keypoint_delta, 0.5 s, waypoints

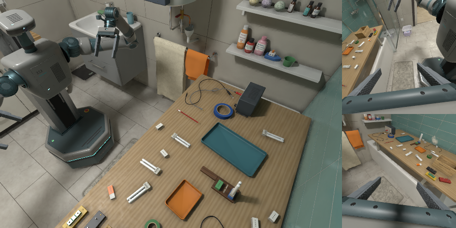R -665 644 453, 76 65 8, 10 0 -100, 128. L -415 657 1043, -19 67 -71, -91 16 39, 128. Base. Camera 884, 0 76 65, 100 0 0

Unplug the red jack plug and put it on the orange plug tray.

R501502497500500500500500500 L501500497500501501500501500 B579499498
